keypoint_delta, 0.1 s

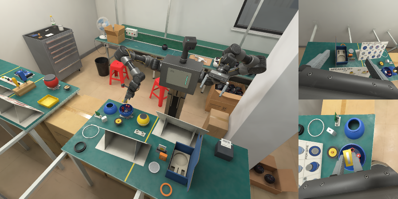R -170 946 980, -45 89 -2, 9 6 99, 23. L 403 559 695, -48 62 -62, -79 0 61, 110. Base. Camera 1140, 4 68 73, 100 -5 0

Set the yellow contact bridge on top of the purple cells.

R500525503514508543517504497 L500500500 B500500500
